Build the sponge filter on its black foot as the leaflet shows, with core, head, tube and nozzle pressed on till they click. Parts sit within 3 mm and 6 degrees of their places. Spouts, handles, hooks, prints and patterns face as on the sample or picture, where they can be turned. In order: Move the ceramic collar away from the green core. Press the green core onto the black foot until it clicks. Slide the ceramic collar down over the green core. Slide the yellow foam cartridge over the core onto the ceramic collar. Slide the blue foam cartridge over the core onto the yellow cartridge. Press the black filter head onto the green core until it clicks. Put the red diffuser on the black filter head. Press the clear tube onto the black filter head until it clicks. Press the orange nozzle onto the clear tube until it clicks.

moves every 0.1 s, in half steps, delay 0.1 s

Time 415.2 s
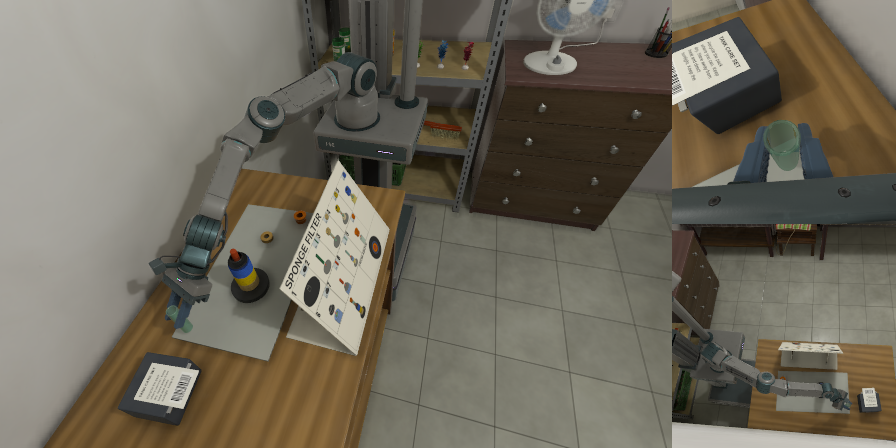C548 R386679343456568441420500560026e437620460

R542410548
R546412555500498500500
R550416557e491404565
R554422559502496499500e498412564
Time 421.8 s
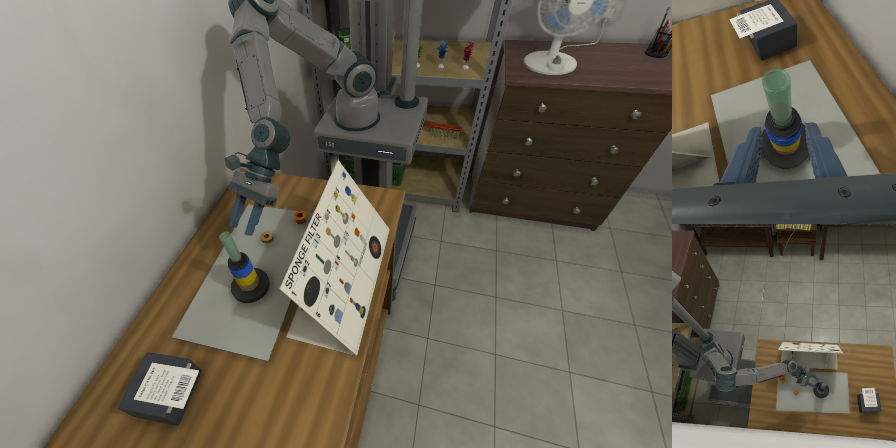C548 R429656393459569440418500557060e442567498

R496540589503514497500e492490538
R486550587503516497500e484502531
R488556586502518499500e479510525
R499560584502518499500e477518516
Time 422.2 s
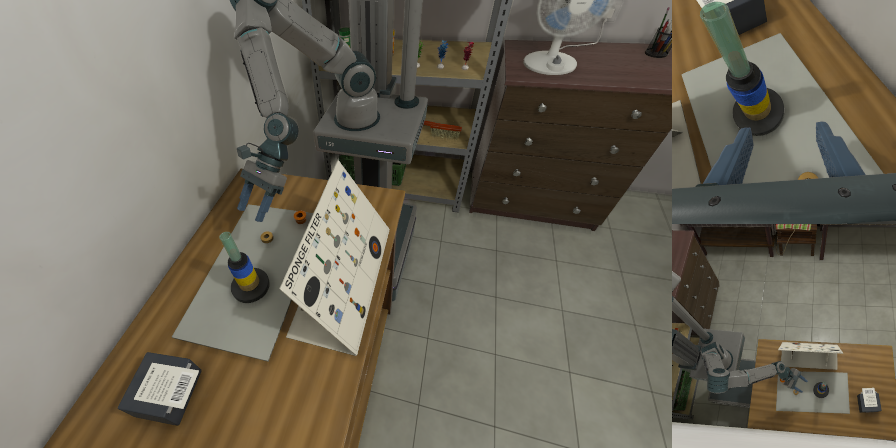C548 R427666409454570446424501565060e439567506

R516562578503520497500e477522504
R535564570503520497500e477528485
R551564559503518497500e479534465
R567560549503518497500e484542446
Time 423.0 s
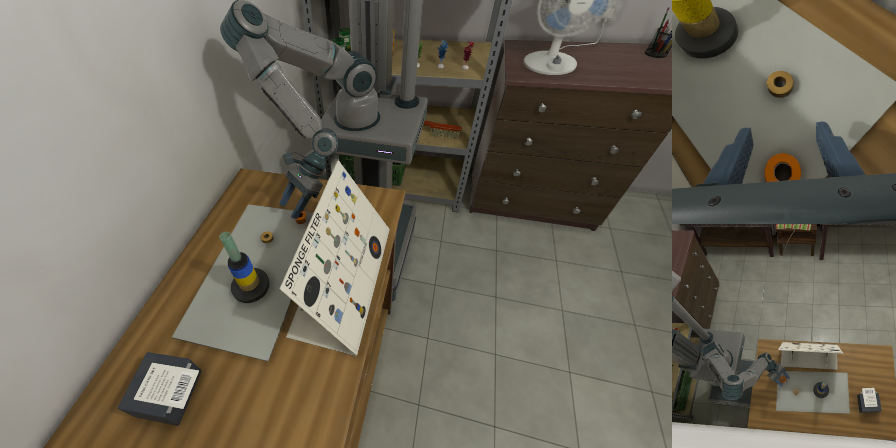C548 R448691433444574462444500583060e432583489

R527518511502506499500
R512508505
hold
hold
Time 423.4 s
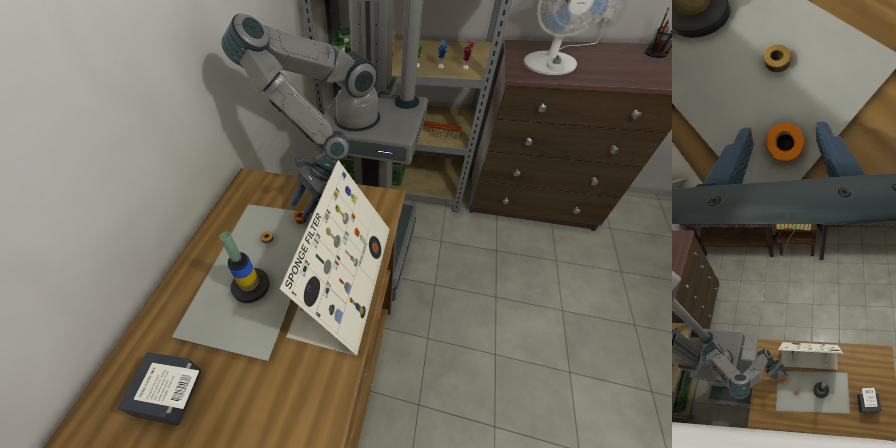C548 R452693434444574464447500585060e433586485

R499502498
R496510498
R493520495
R495524497
R497524497
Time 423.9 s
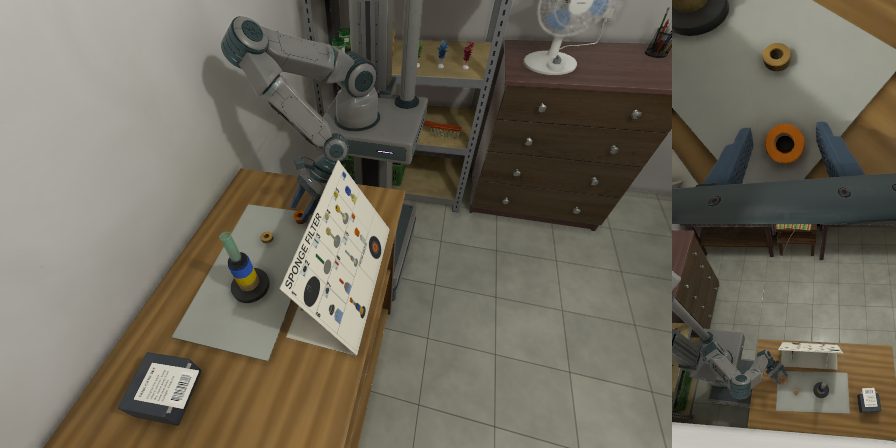C548 R451696434444575464447500585060e432589483

R499514498
R500506500
hold
R500500500500500500469
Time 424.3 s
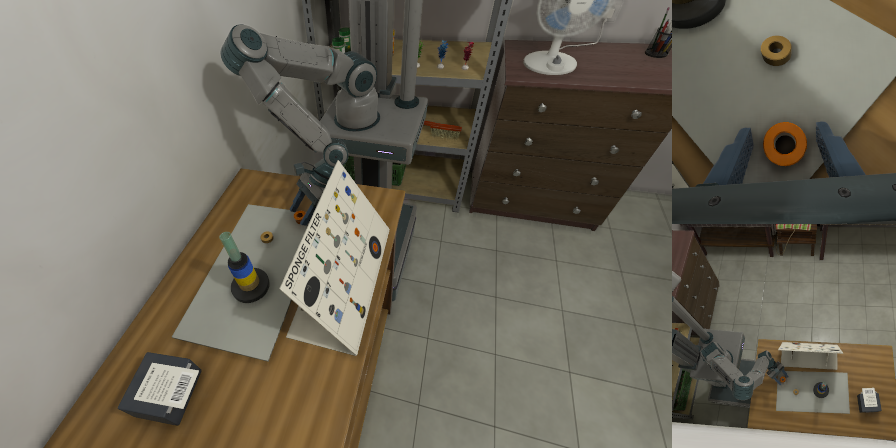C548 R451699433444574464447500585060e431591482

hold
hold
hold
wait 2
R497488503
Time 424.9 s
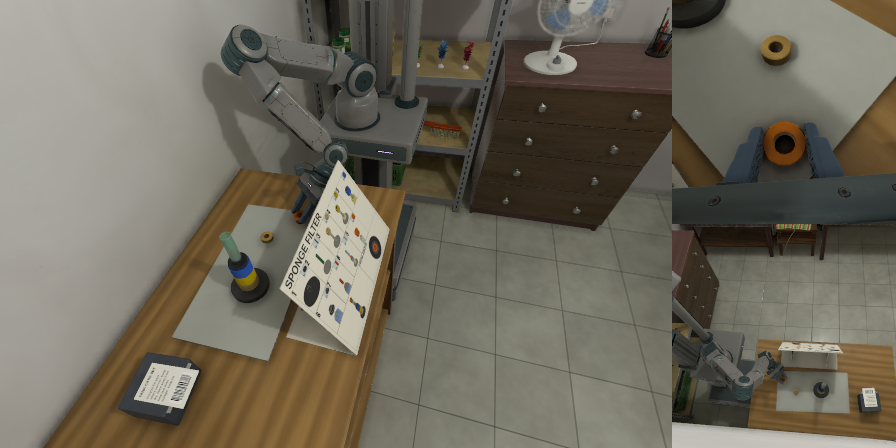C548 R451699433444574464447500585038e431591482

R495472504
R488450505
R480430501500498500500
R472416492500494500500e524420576
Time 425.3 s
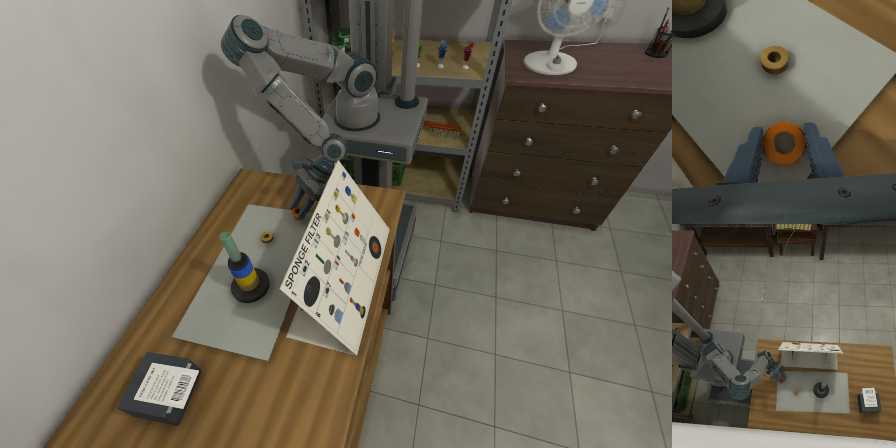C548 R449691434444574464446500584038e434580490

R463412481500490500500
R460410474500488500500
R460408471500488500500
R462410469500488500500e547442565
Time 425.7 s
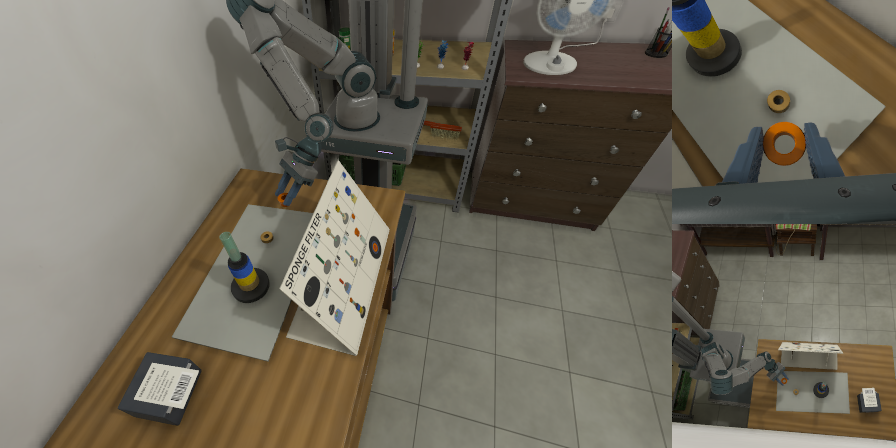C548 R441672430447574460440500580038e443563508

R461414465500488500500e540454555
R459418456500488500500e535468539
R460424445500486500500e522482523
R462434433500486500500e498500504
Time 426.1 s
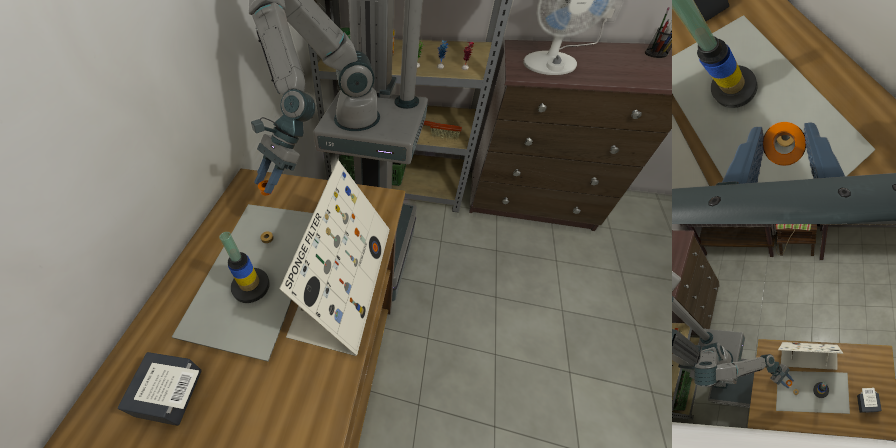C548 R432651419451574455432500573038e450556517

R465446420500484500500e477518485
R470464411500484500500e465532467
R472478404500484500500e459542454
R477490400500484500500e457550442
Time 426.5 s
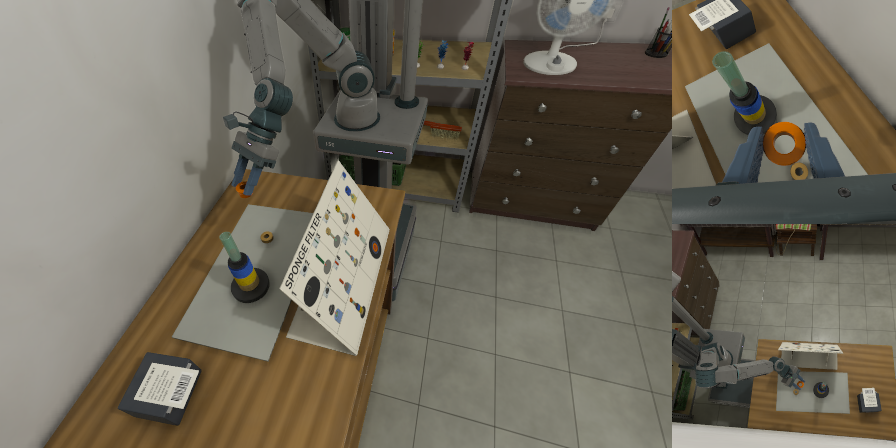C548 R426642403456575450425500566038e443562510

R481498399500484500500e462554435
R486504405498486501500e469554435
R488506417498488501500
R491504440500492500500
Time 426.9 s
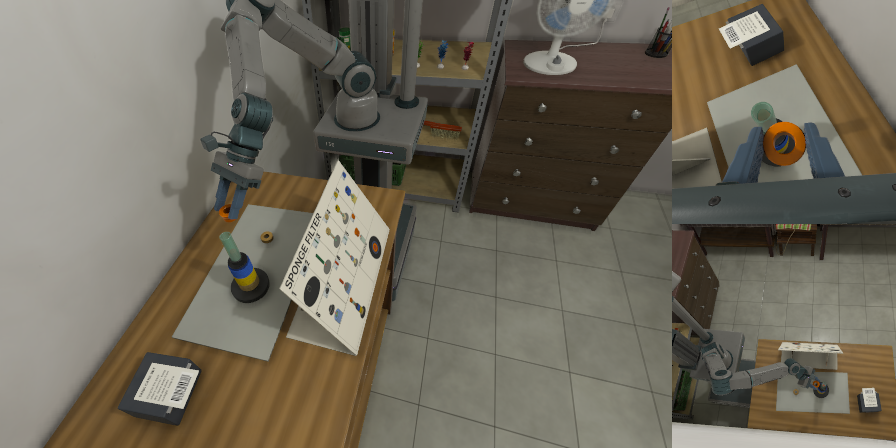C548 R421641382462574445418500557038e436574496

R493502464500494500500
R497500484
hold
hold
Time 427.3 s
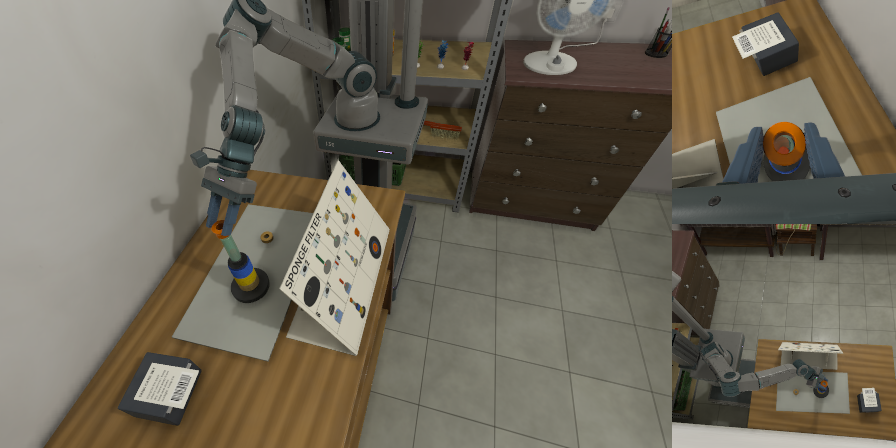C548 R420642375464574444416500554038e436577493

hold
R502502496
R504504492
R505510493
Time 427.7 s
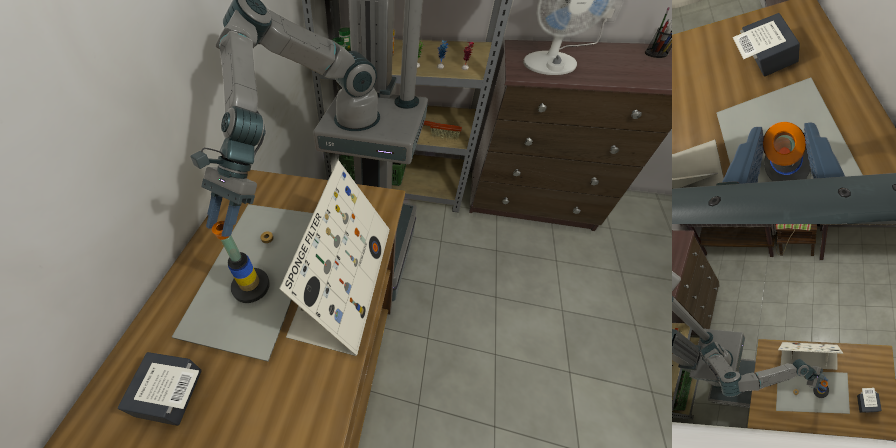C548 R420642374464574444416500554038e436577492

R502512499
R500514500
R500518500
R500518500
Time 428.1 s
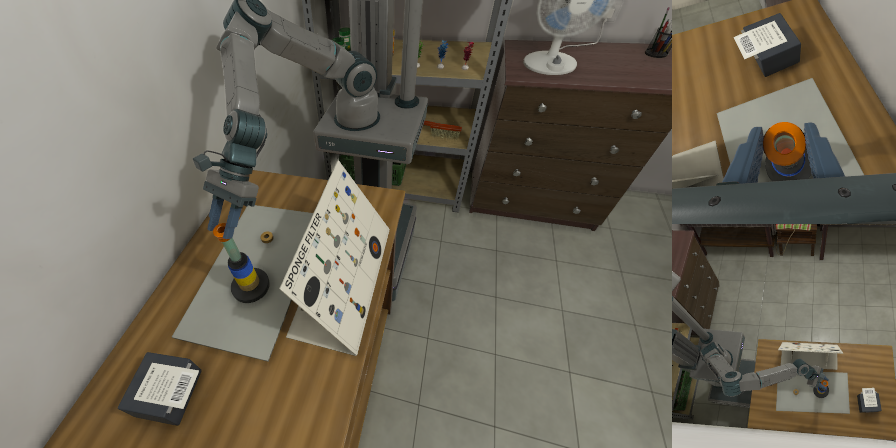C548 R421644374463574443416500554038e436577491

hold
hold
hold
R499518498
R499528498503500497500
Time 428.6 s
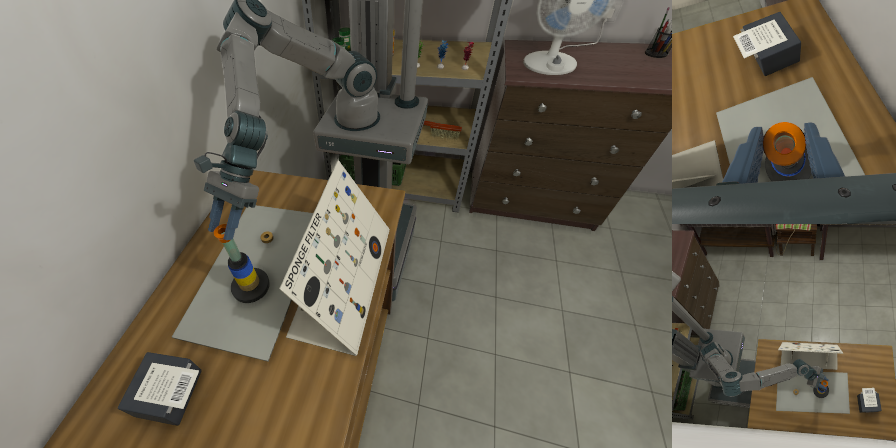C548 R421644374463574443416500554038e436578491

R499538498505500496500
R497550497506500495500
R496556498509500495500
R497556497509500495500
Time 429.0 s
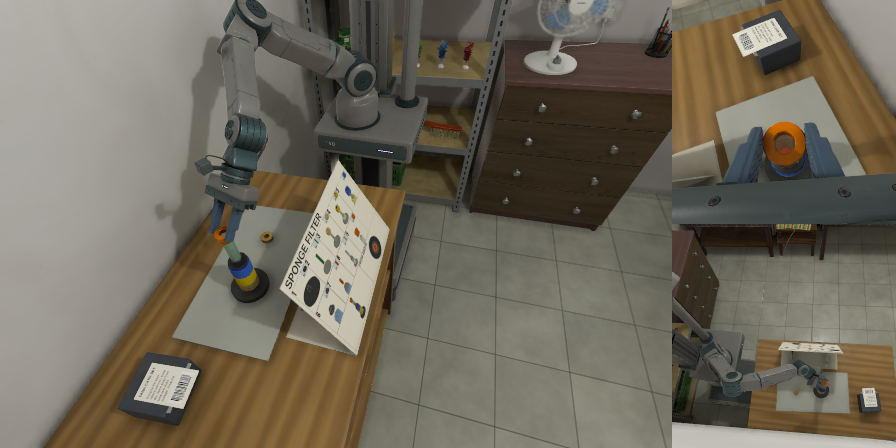C548 R421646374463574443416500554038e435579490

hold
hold
R495562497509500492500
R495568497
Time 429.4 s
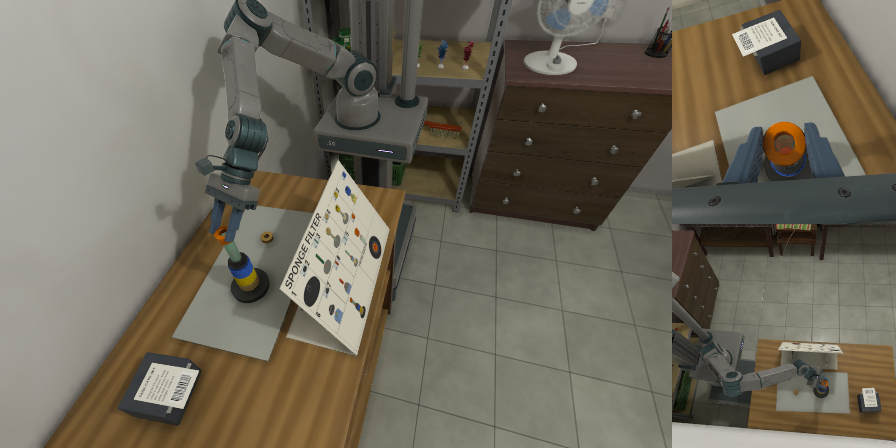C548 R421646374463574443416500554038e435579490

R496572495512500493500
R496574495
hold
hold
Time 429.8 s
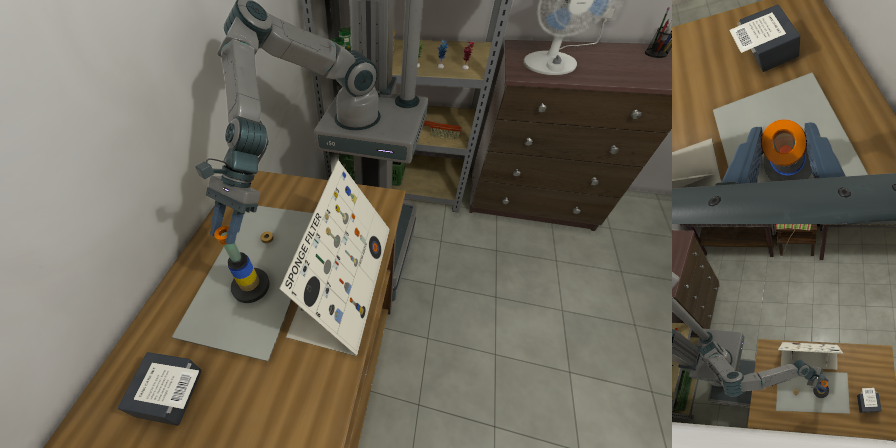C548 R421648374463575445416500555038e435580489

R496562495
hold
R496558495
R497546497506500495500
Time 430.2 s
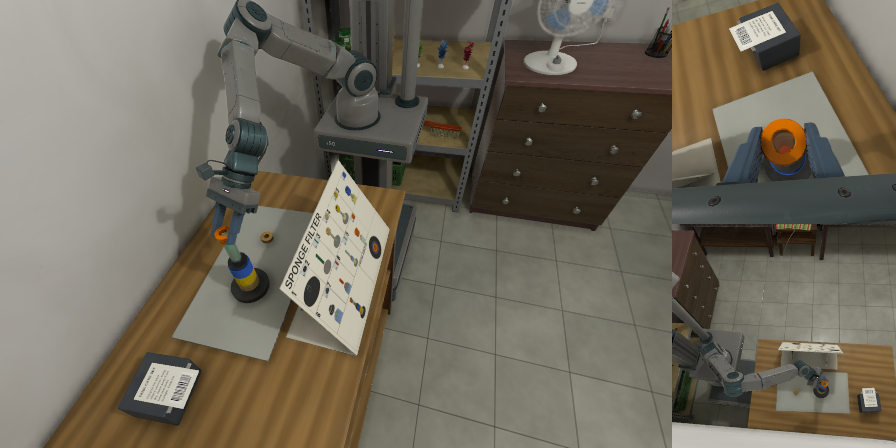C548 R421648374464575445416500555038e435580489

R497534497505500496500e489516499
R499516498502500499500
R500498500500500500500
R500490500500500500500
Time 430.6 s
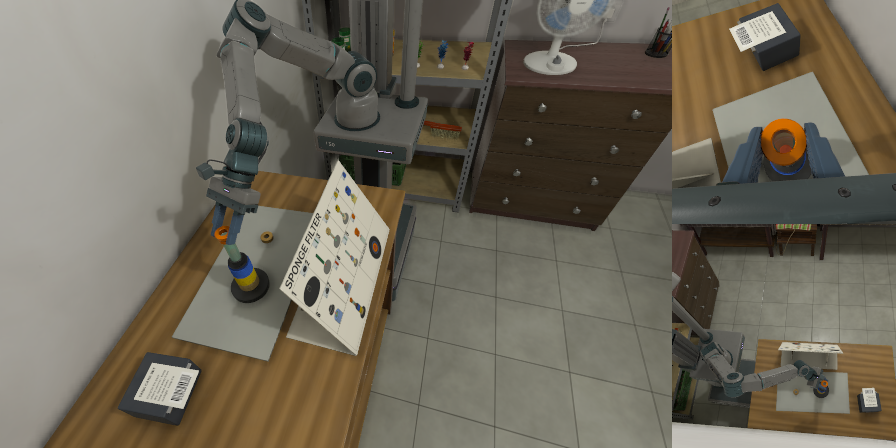C548 R421648374464575445416500555038e435579490

R502484499
hold
R498490501
hold
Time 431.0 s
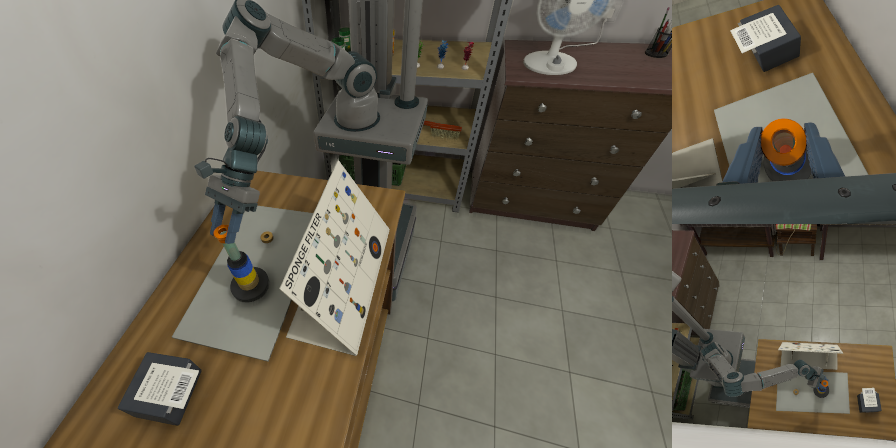C548 R421647374464575445416500555038e435579490

R500494503
hold
hold
hold
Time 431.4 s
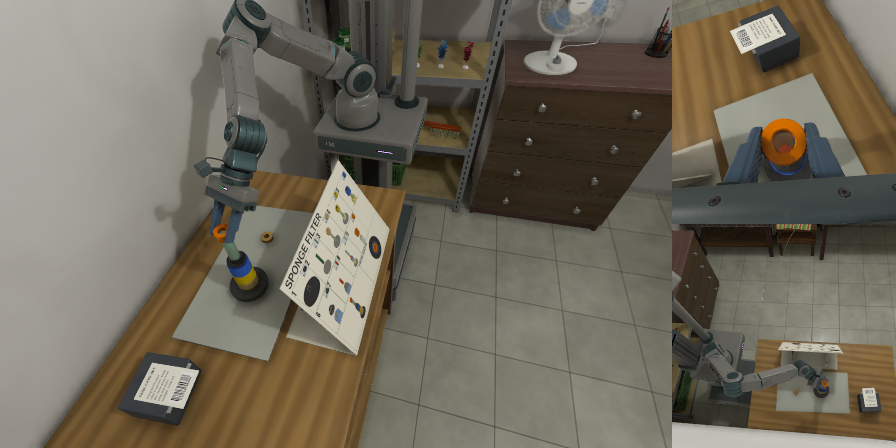C548 R420647374464575445416500555038e435579491

R503504500
R503508500
R501506502
R500500503498500501518
hold
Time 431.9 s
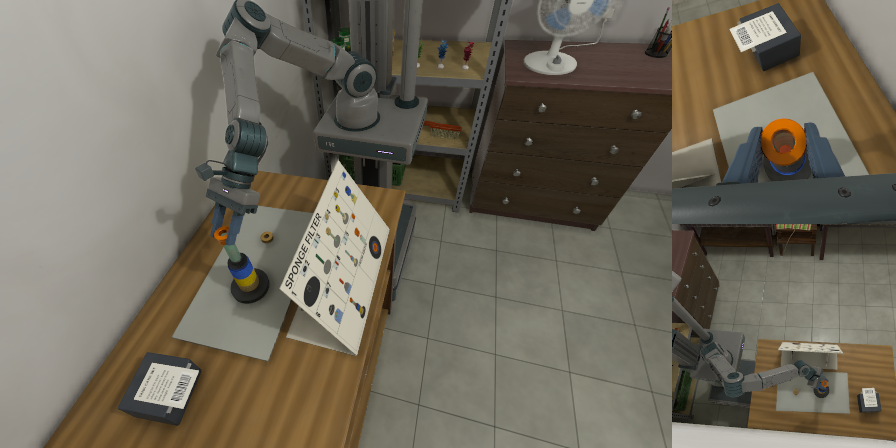C548 R420648374464575444416500555041e435579490

R501502502
hold
R500502500
R500490503
